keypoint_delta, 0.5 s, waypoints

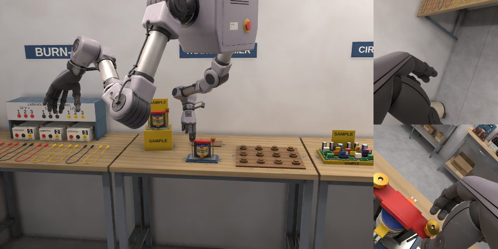R 19 565 1868, -1 100 0, 2 0 -100, 40, tips 15 19 125, 23 74 125, 5 74 125, -11 40 66, -27 38 59. L -418 272 1245, -4 95 -32, 79 -16 -59, 96, tips 15 12 123, 26 -105 124, 5 -106 125, -16 -106 122, -40 -102 103. Base. Camera 686, 0 26 97, 100 2 0

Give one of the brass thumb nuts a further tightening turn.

R498503500504499490503500512t500506500i500496500m500496500r500500500l500499500 L500500500 B500500500
